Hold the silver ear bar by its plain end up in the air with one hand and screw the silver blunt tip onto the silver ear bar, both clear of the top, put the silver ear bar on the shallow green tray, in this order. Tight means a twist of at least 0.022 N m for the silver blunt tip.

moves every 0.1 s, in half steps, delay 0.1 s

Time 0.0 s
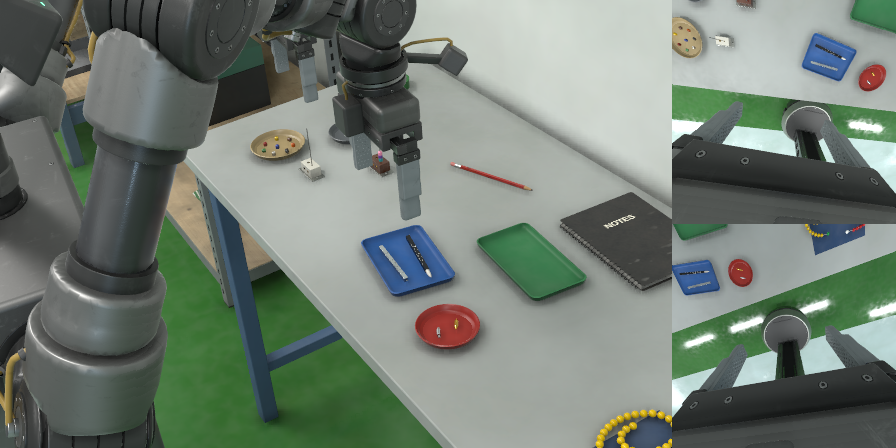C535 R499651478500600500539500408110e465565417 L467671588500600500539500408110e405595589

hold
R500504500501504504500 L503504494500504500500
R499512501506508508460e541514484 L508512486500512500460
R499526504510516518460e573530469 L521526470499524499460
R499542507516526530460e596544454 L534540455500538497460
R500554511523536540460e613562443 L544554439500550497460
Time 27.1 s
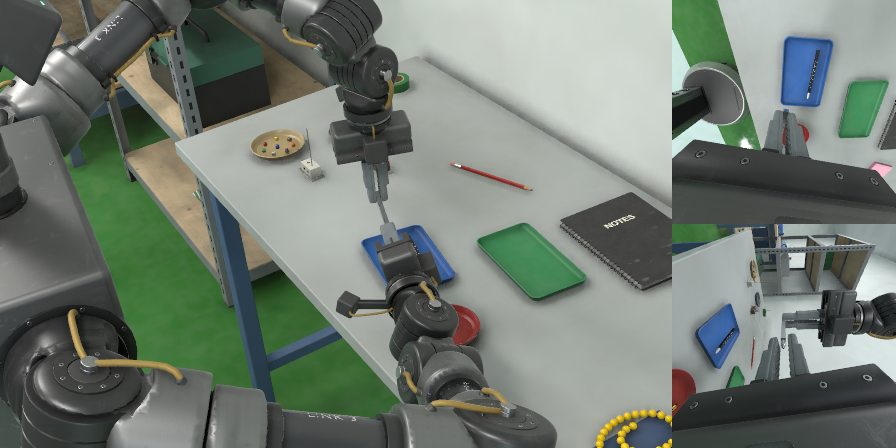C535 R498704532485499599470405495013e518683405 L494705555500600501599500514006e441616579

R500500500519500370500e509466520
R500500500521500371500
R500498500519500373500e507466521
R499500499521500371500
R500498500519500370500e504466524
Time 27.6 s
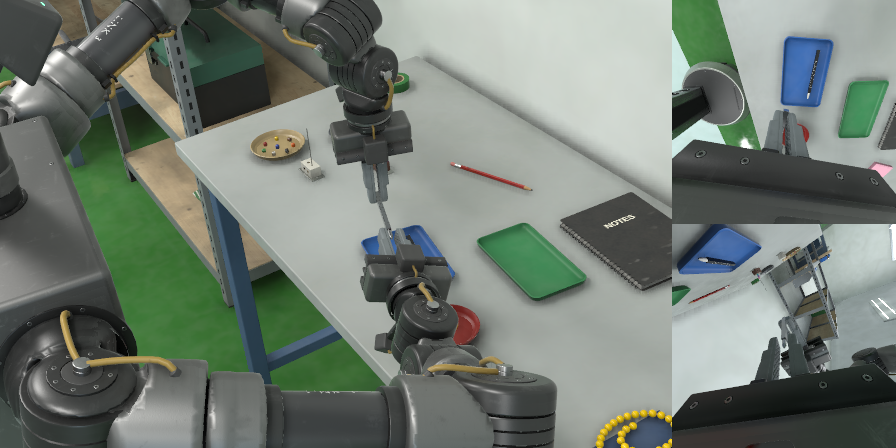C535 R498704532485500599402485485013e520675410 L494705555500600501599500514006e441616579

R500500500519502373500
R500498500519502375500e501468527
R497500500517500387500
R499500501514500407496
R500500500510500445500
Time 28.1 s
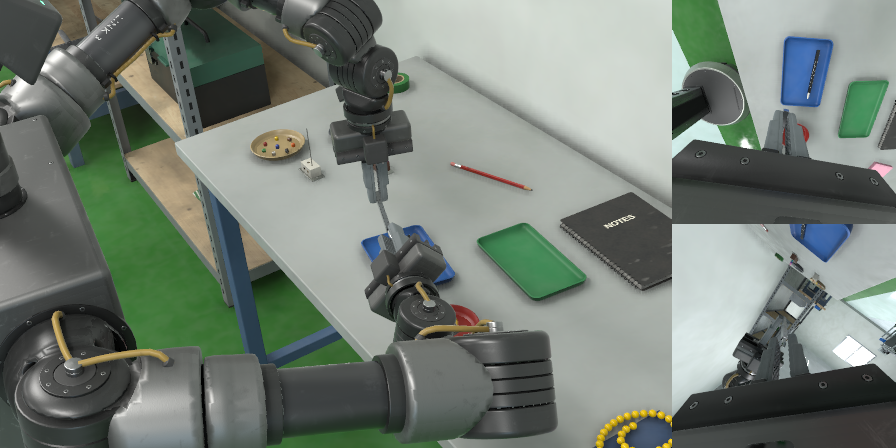C535 R498704532486500599439579491013e521667415 L494705555500600501599500514006e441616579

R500500500503500477497
hold
hold
hold
R500500500496500533497
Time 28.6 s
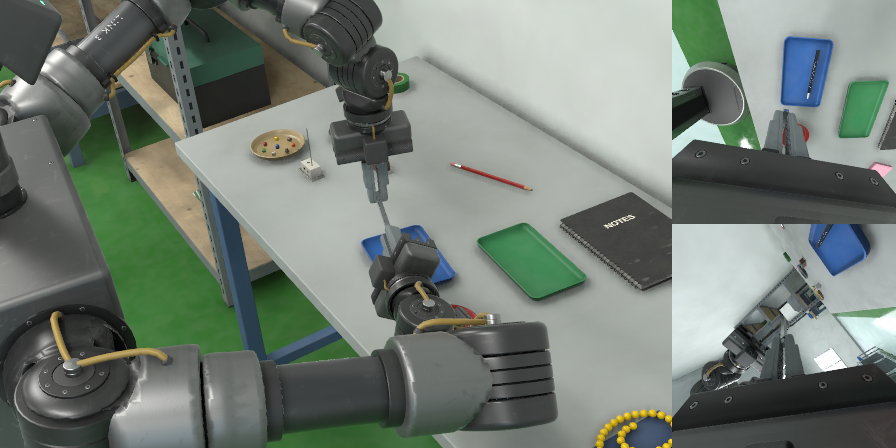C535 R498704532486500599453588493005e521666417 L494705555500600501599500515006e441616579

R500500500490500569500e500516489
R500500500486500602500
R499500499482500617505e499526479
R499500499481500627500
R499500499481500627500e497528477
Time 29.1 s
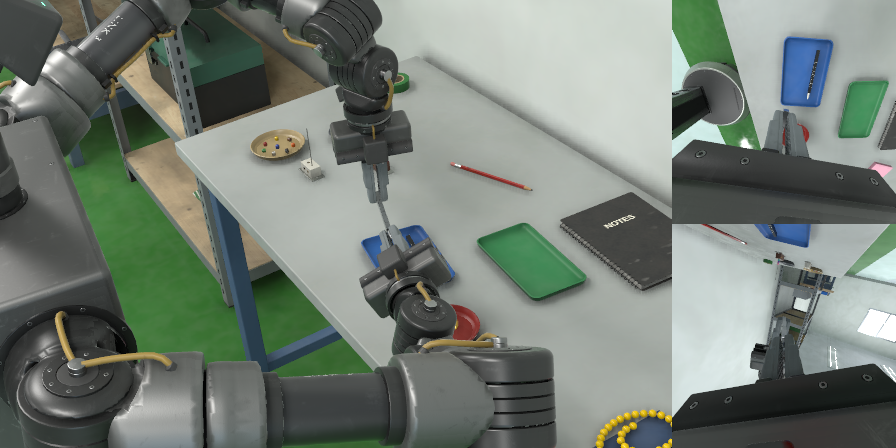C535 R498704532486500599407534487005e521670413 L495705555500600501599500514006e441616579

R500500500481500630500
R500500500481500627500
R500500500481500630500e493532482
R499500499481500630500
R499500499481498630500e493528484
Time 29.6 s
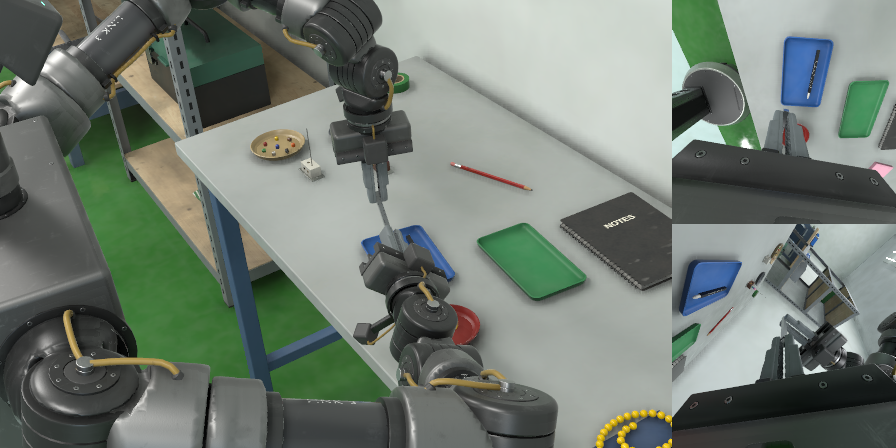C535 R498704532486500599429430489005e520678408 L494705555500600501599500514006e441616579

R500500500482498629500
R499500501481500627500
R500500500479500629500e489530486
R499498499481498627500
R499500499482498629500e489528489
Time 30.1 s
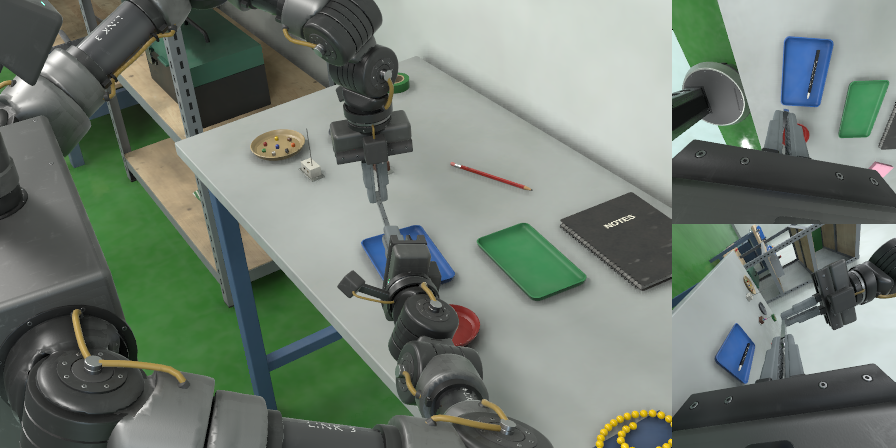C535 R498704532486500599531405504005e517686404 L494705555500600501599500514006e441616579

R500500500481500627500
R499500501481500627500
R500498500481498630500e486532492
R499498499481498630500
R500498500481500630500
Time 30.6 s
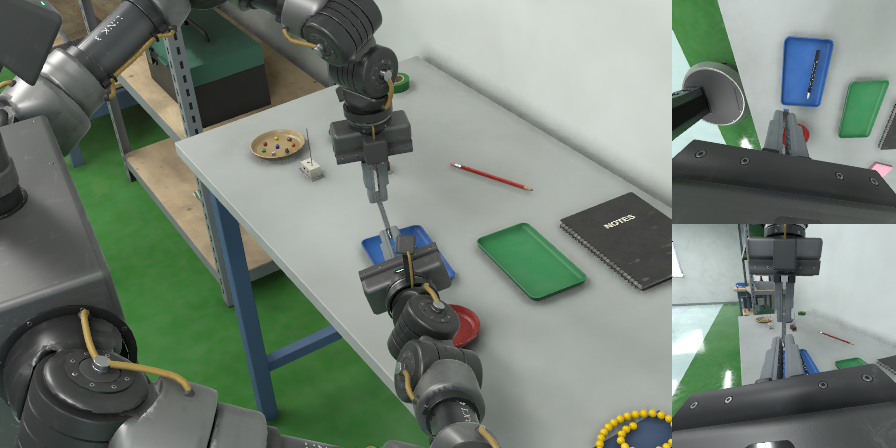C535 R498705532485500599598487514005e514694401 L494705555500600500599500514006e441616579

R500500500481500627500e482532496
R500500500482500629500
R500500500481500627500e483528497
R500500500481500627500
R500498500481500627500e480528500
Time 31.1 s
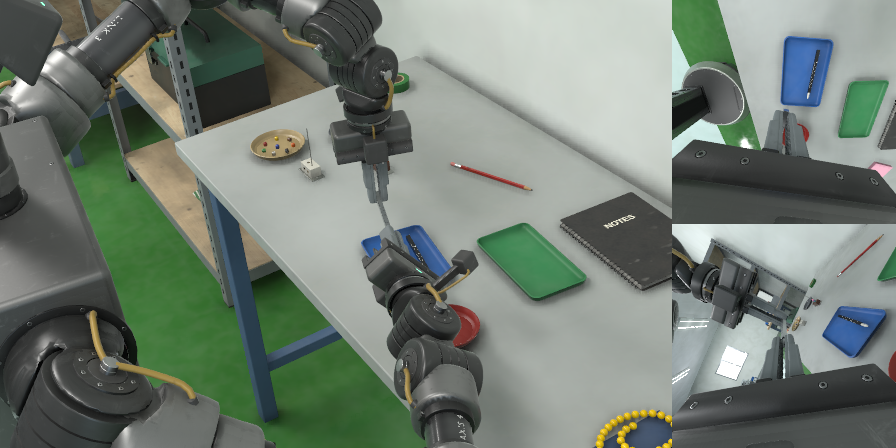C535 R498705532486500599555583508005e509702400 L495705555500600501599500515006e441616579

R500500500483500613500
R500500500486500593510
R500500500493500555508
hold
hold
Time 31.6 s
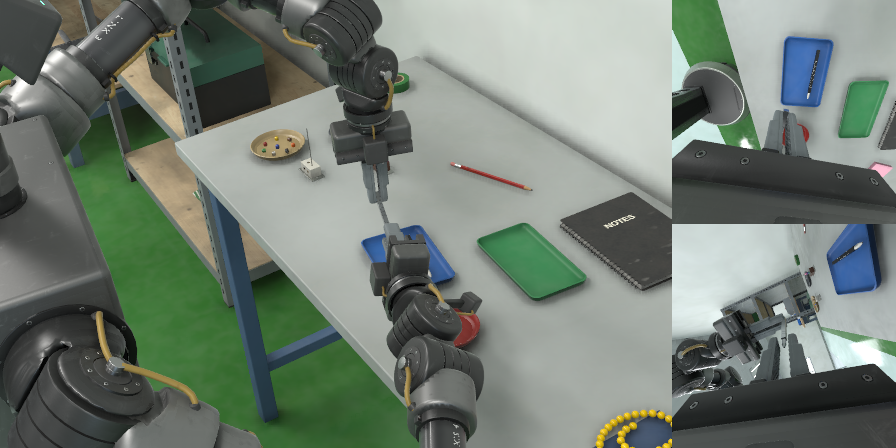C535 R498704532485500599482598498015e505708400 L494705555500600501599500515006e441616579

R499500499500500500500
hold
R500500500
hold
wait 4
R499500499504500467500e510486499
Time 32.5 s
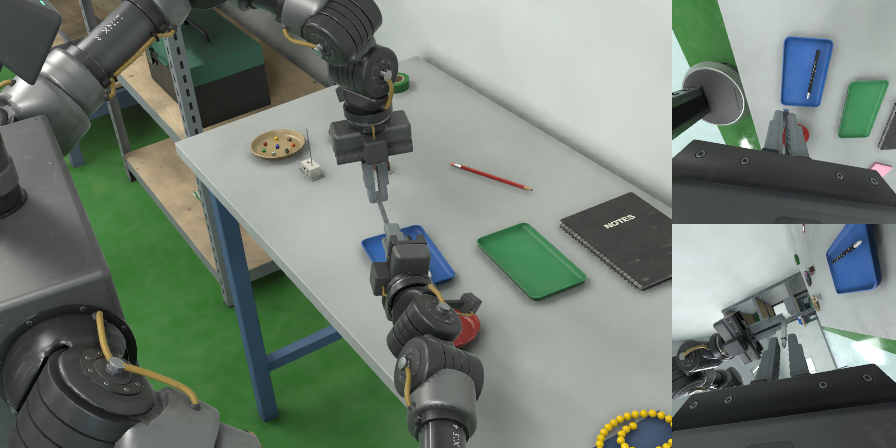C535 R498705532485500599481598498013e505708400 L494705555500600501599500514006e441616579

R499500499511500432500
R500498500517500398500
R500500500518500383500e523470500
R500500500519502373500
R500500500519502370500
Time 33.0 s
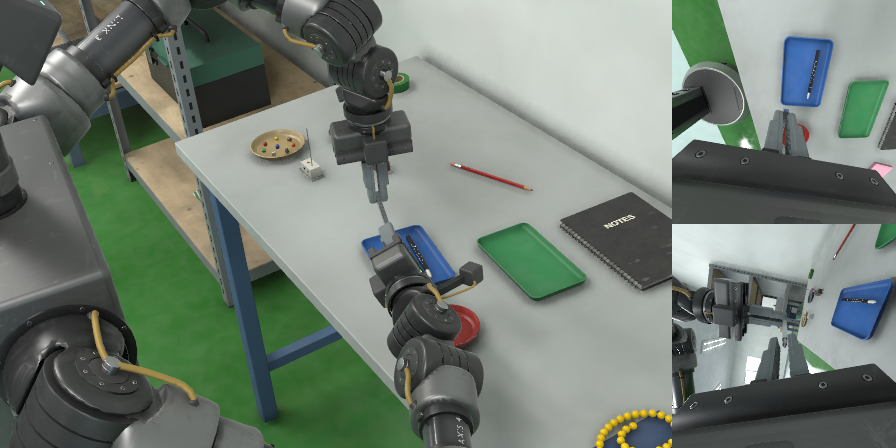C535 R498704532485499599550586508013e508704400 L494705555500600501599500514006e441616579

R500500500519500370500e520466503
R500498500519500373500
R499500499519500370500e520462506
R499500499519502370500
R500498500519502370500
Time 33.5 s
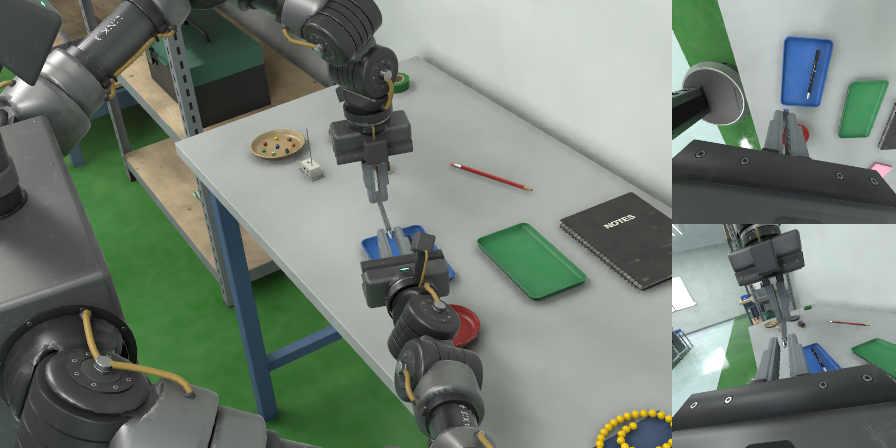C535 R498704532485500599599492515013e513696401 L494705555500600501599500514006e441616579

R500500500519500373500e516468510
R500500500519500373500
R500500500519500370500e516464513
R499500501519500370500
R500498500519500370500e513464516
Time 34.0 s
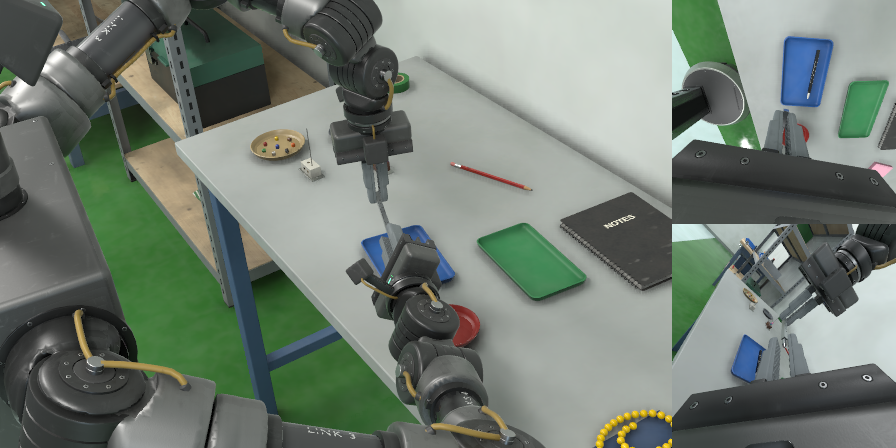C535 R498704532485500599536407505013e517688403 L494705555500600501599500514006e441616579

R499500499521500371500
R500500500521500371500e510466516
R500502500519502373500
R500500500521502371500e509466520
R497500500519500373500
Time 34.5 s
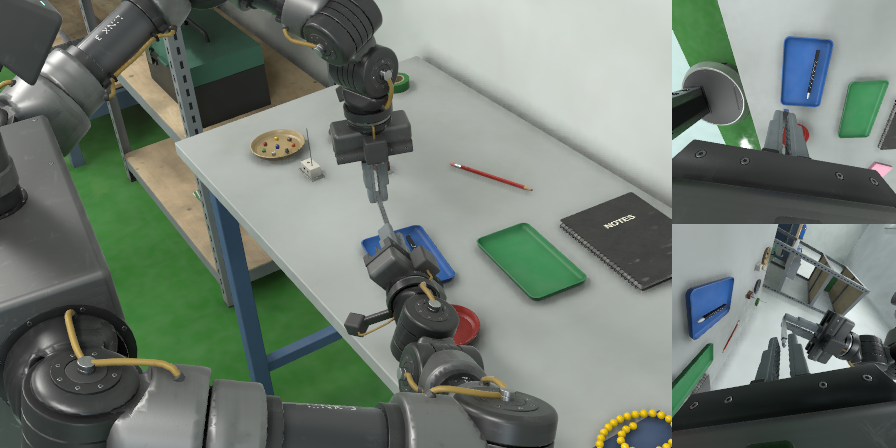C535 R498705532486499599433427490013e519680407 L495705555500600501599500514006e441616579

R500498500518500371500
R500500500519500370500e504470524
R500500500521500368500
R500500500519500370500e503468525
R500500500519502375500
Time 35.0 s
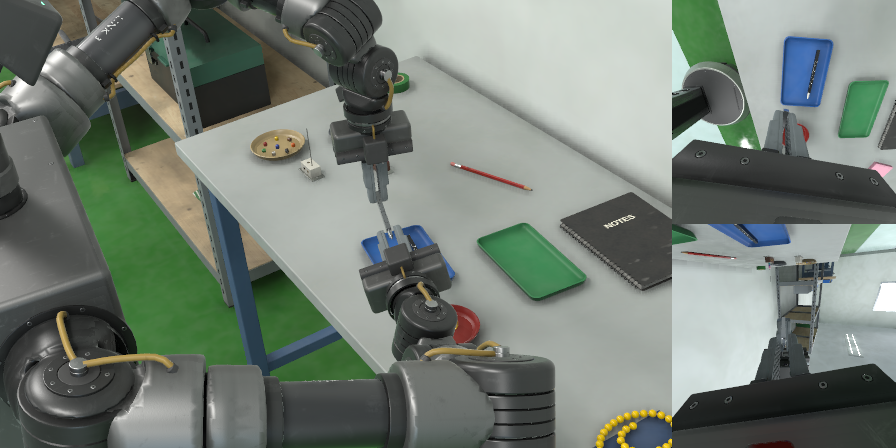C535 R498705532485500599406530486013e521672412 L494705555500600501599500514006e441616579

R499498501518500388500e500472528
R499500499514500409496
R500498500508500443500
R500502500503500477500
R500500500501500496497
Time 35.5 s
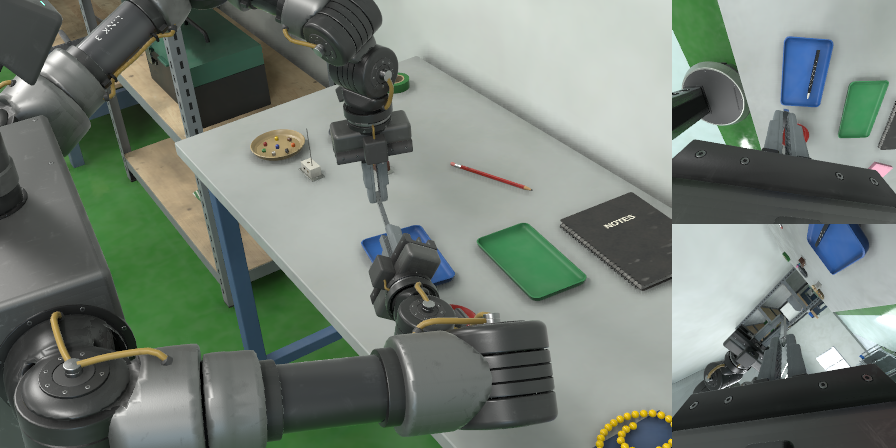C535 R498705532486500599452588493008e521666417 L494705555500600501599500514006e441616579

hold
hold
hold
R500498500500500500497
hold
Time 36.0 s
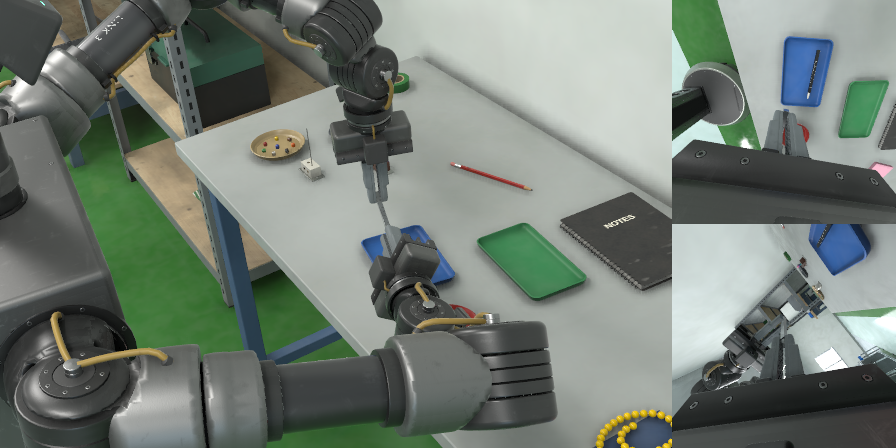C535 R498705532486499599453588494005e521666417 L494705555500600501599500514006e441616579

hold
R500500500500500500505
R500500500500500506500
R500500500494500534500
R499500499490500566500
R499500499485500598500e500520480
R499500499483500616500
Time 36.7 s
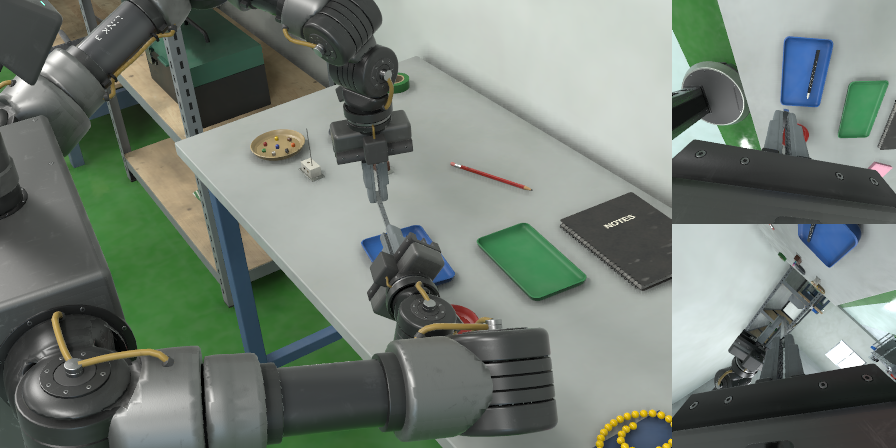C535 R498704532486500599435575491005e521668415 L495705555500600500599500515006e441616579

R500500500481500625500
R500500500481500627500e497530477
R499500499481500630500
R499500499482500629500e494530483
R500500500482500629500
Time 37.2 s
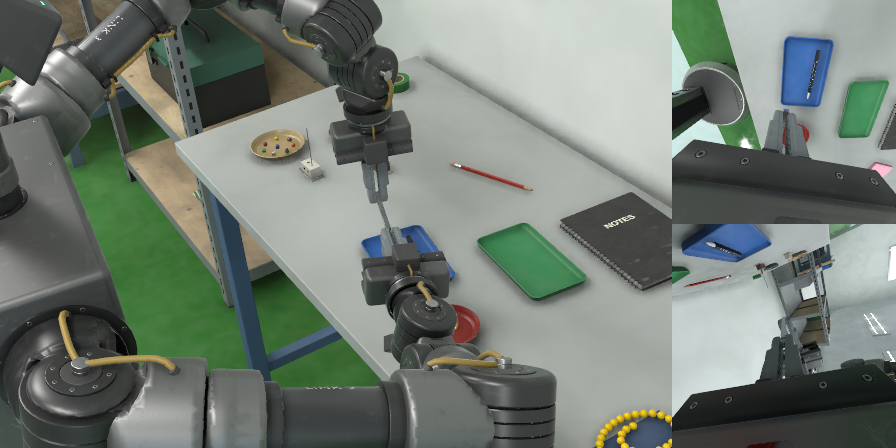C535 R498705532486500599403479486005e520675410 L494705555500600501599500514006e441616579

R500500500481498630500
R500500500479498629500e493530482
R499500499481500627500
R499498499481500627500e490530487
R500500500481500627500
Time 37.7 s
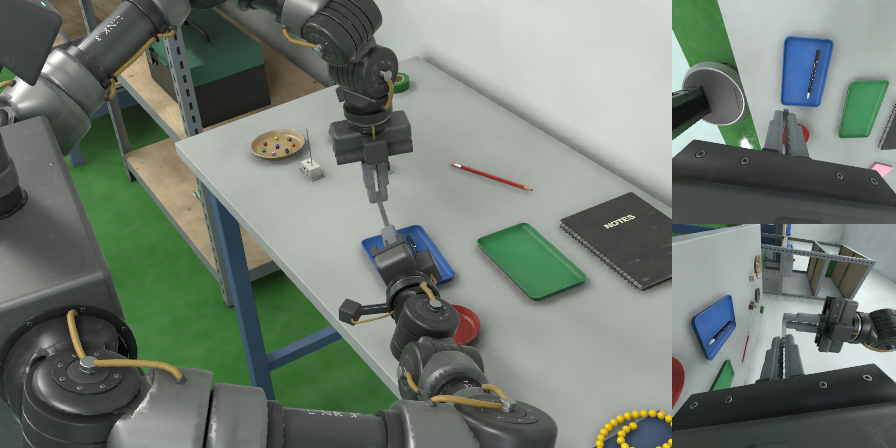C535 R498705532486500599477403496005e518683405 L494705555500600500599500514006e441616579

R500500500479498629500
R500500500481500630500e487532490
R500500500481500627500
R499498499481500627500
R499498499481498630500e486532492
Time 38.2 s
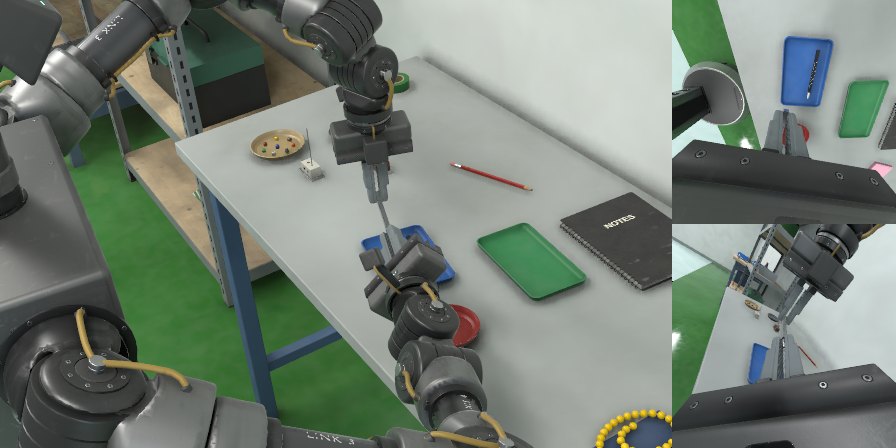C535 R498705532486500599576436511005e515691402 L494705555500600501599500514006e441616579

R499500499482500629500
R500500500481500627500e484530496
R500500500481500627500
R500498500481498627500e483528497
R499500499482500629500
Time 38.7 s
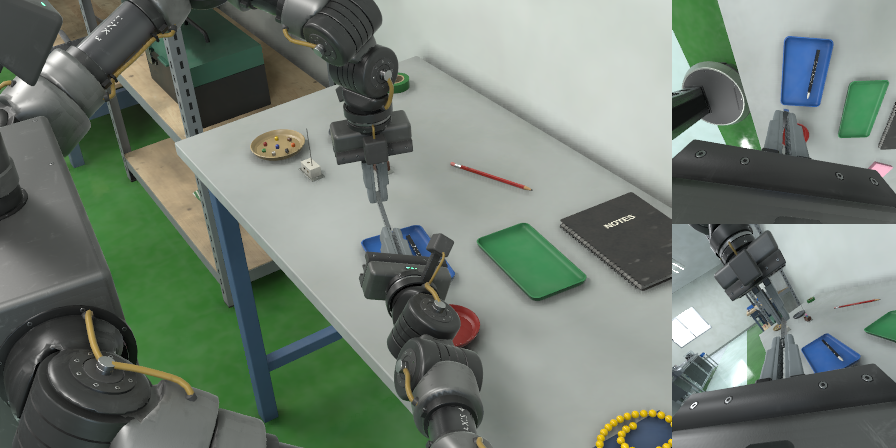C535 R498704532486500599590542513005e511699400 L495705555500600500599500514006e441616579

R500500500481500630500e482528499
R500500500481500627500
R500498500483500610500
R500500500488500592510
R500500500493500555508e492512500
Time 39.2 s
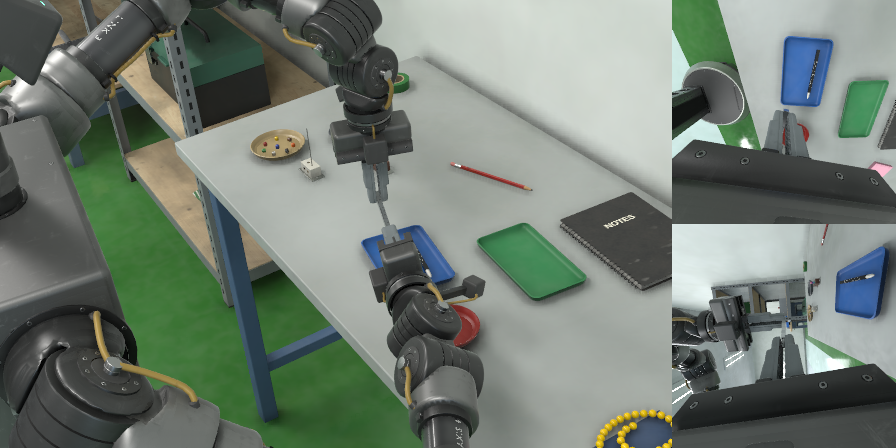C535 R498704532485500599506600501005e506706400 L495705555500600500599500515006e441616579

hold
hold
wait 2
R499498499500500500500
hold
R500500500
